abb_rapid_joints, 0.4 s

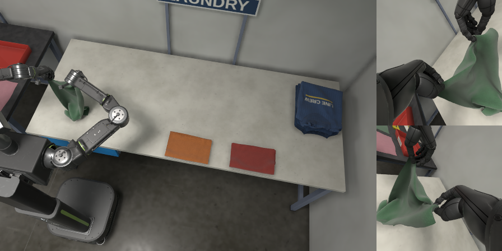R joints 94 42 -78 109 75 -70 37, 530 -73 1134, 4 3 -100, 83 55 4, 0, tips 14 42 101, 22 52 106, 3 41 102, -11 42 103, -23 43 92. L joints 106 42 -92 113 72 -70 58, 529 83 1133, 4 -1 -100, -95 31 -4, 0, tips 14 -37 101, 16 -51 105, 3 -49 104, -10 -45 103, -23 -46 92. Torso joints 754. Base. Camera -279 -820 2467, 45 6 -89, 18 -98 2
T_ROB_R: MoveAbsJ [94.1,42.0,-77.9,109.4,75.0,-70.3,36.7], vmax, fine, tool0;
T_ROB_R: g_MoveTo 0.0;
T_ROB_R: Set_thumb [13.6,41.5,101.4];
T_ROB_R: Set_index [21.5,52.0,106.3];
T_ROB_R: Set_middle [3.2,41.4,102.1];
T_ROB_R: Set_ring [-10.8,42.0,102.5];
T_ROB_R: Set_little [-23.3,43.1,92.0];
T_ROB_L: MoveAbsJ [106.3,41.6,-92.2,112.5,71.7,-70.3,58.2], vmax, fine, tool0;
T_ROB_L: g_MoveTo 0.3;
T_ROB_L: Set_thumb [13.8,-37.3,101.2];
T_ROB_L: Set_index [15.9,-51.5,105.2];
T_ROB_L: Set_middle [3.3,-48.8,104.2];
T_ROB_L: Set_ring [-10.4,-44.7,102.5];
T_ROB_L: Set_little [-23.2,-46.3,91.7];
Set_torso [754.2];
Set_base [0.0,0.0,0.0];

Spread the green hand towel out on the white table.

T_ROB_R: MoveAbsJ [106.3,40.1,-82.8,103.9,82.5,-70.5,37.6], vmax, fine, tool0;
T_ROB_R: Set_thumb [16.0,60.5,90.4];
T_ROB_R: Set_index [16.7,32.5,98.5];
T_ROB_R: Set_middle [3.4,39.8,101.2];
T_ROB_R: Set_ring [-10.8,41.9,102.5];
T_ROB_R: Set_little [-23.3,42.9,91.9];
T_ROB_L: MoveAbsJ [115.0,39.6,-93.0,106.3,80.4,-70.9,53.3], vmax, fine, tool0;
T_ROB_L: g_MoveTo 0.0;
T_ROB_L: Set_thumb [16.2,-56.0,91.2];
T_ROB_L: Set_index [16.9,-33.5,98.2];
T_ROB_L: Set_middle [3.7,-42.7,101.4];
T_ROB_L: Set_ring [-10.4,-45.3,102.5];
